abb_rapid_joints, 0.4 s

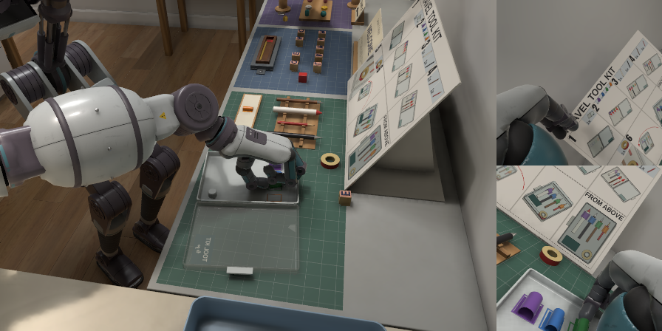R joints 111 48 -95 121 38 -49 57, 694 -35 7, 14 10 -99, 82 55 17, 9, tips 24 36 133, 26 77 136, 9 54 86. L joints 87 73 -12 125 80 -104 38, 570 407 368, 0 0 -100, -100 0 0, 119, tips 21 14 152, 30 -130 154, 6 -130 154. Torso joints 349. Camera 1068 -568 643, -48 57 -66, 78 62 -3
T_ROB_R: MoveAbsJ [110.8,48.5,-95.3,120.6,38.1,-49.1,56.8], vmax, fine, tool0;
T_ROB_R: g_MoveTo 9.5;
T_ROB_R: Set_thumb [24.1,35.7,133.3];
T_ROB_R: Set_index [26.3,76.7,135.8];
T_ROB_R: Set_middle [8.8,54.4,85.6];
T_ROB_L: MoveAbsJ [86.6,73.0,-11.7,125.2,79.7,-103.8,38.2], vmax, fine, tool0;
T_ROB_L: g_MoveTo 119.0;
T_ROB_L: Set_thumb [21.4,13.5,151.9];
T_ROB_L: Set_index [29.9,-129.6,153.6];
T_ROB_L: Set_middle [5.8,-130.1,154.5];
Set_torso [349.3];

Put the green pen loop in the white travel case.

T_ROB_R: g_MoveTo 12.4;
T_ROB_R: Set_thumb [24.7,33.2,133.4];
T_ROB_R: Set_index [26.2,79.1,136.0];
T_ROB_R: Set_middle [8.7,54.9,85.7];
